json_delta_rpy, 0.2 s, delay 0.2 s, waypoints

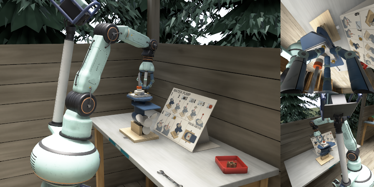R 395 123 1013, -18 -10 -98, 49 -87 0, 18, tips 0 -17 146, 14 8 146, -15 9 147. Base. Camera -430 -1376 1313, 46 87 -20, 88 -47 0

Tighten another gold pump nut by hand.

{"arm": {"position": {"x": 10.7, "y": -22.6, "z": 0.0}, "rotation": {"roll": 13.3, "pitch": -0.7, "yaw": 44.1}, "grip": 0.13, "thumb": {"thumb_x": 0.0, "thumb_y": -0.2, "thumb_z": 0.1}, "index": {"index_x": 0.2, "index_y": -0.3, "index_z": 0.1}, "middle": {"middle_x": 0.3, "middle_y": -0.2, "middle_z": -0.5}}, "base": {"forward": -0.2, "left": 0.1, "turn_left": 0.0}}
